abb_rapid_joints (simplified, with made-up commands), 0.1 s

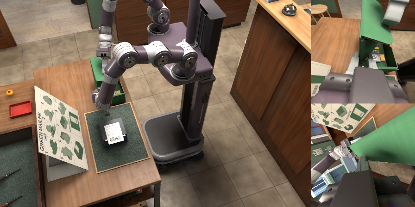R joints -7 26 17 120 -78 -47 110, 431 16 208, 25 75 -61, -19 -58 -79, 0. L joints 9 65 -7 100 -112 -63 17, 482 70 122, -2 -84 -54, -99 9 -11, 27. Torso joints 797. Base. Camera 521 1120 1270, -20 -59 -78, -95 32 0
T_ROB_R: MoveAbsJ [-6.7,26.5,16.6,120.4,-78.0,-47.2,110.3], v10, fine, tool0;
T_ROB_R: g_MoveTo 0.0;
T_ROB_L: MoveAbsJ [9.1,64.9,-7.1,100.5,-112.3,-63.2,16.8], v10, fine, tool0;
T_ROB_L: g_MoveTo 27.1;
Set_torso [797.2];
Set_base [0.0,0.0,0.0];

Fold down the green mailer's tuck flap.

T_ROB_R: MoveAbsJ [-6.8,26.8,16.6,120.1,-78.0,-47.1,110.4], v20, fine, tool0;
T_ROB_L: MoveAbsJ [10.4,62.8,-6.4,103.3,-112.5,-60.9,15.1], v150, fine, tool0;
T_ROB_L: g_MoveTo 49.4;
Set_base [-0.1,0.1,0.0];
